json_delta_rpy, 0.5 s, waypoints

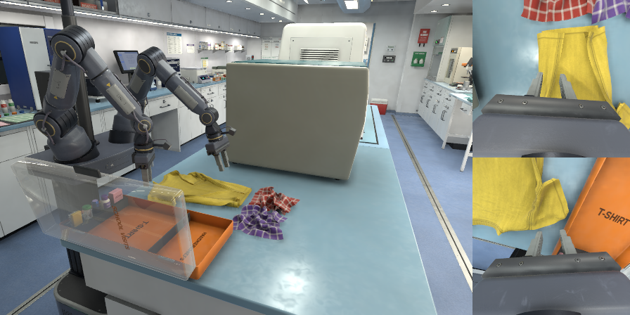R 383 -117 103, 0 1 -100, 42 -91 0, 35. L 591 130 106, 28 5 -96, -12 -99 -9, 34. Base. Camera 1077 -946 579, -35 87 -34, 93 38 2

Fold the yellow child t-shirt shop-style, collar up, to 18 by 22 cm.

{"right": {"position": {"x": -0.1, "y": 0.1, "z": 0.3}}, "left": {"position": {"x": -91.5, "y": 21.0, "z": 5.0}, "rotation": {"roll": -1.7, "pitch": 8.0, "yaw": -5.6}}, "base": {"forward": 0.1, "left": 0.0, "turn_left": 0.0}}
